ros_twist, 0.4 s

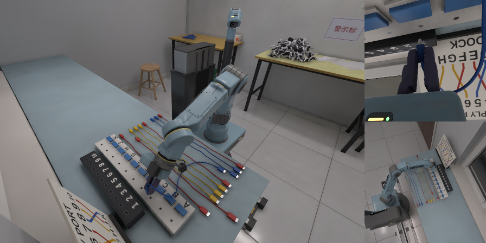R 215 -640 72, 0 -61 -79, 100 0 0, 11. Base. Camera 478 -782 555, -55 58 -60, 72 70 2

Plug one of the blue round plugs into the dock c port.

twist: {linear: {x: 0.009, y: 0.003, z: -0.025}, angular: {x: 0.00, y: 0.00, z: 0.00}}
gripper: {position: 0.000}
cmd_vel: {linear: {x: 0.000, y: 0.000}, angular: {z: 0.000}}
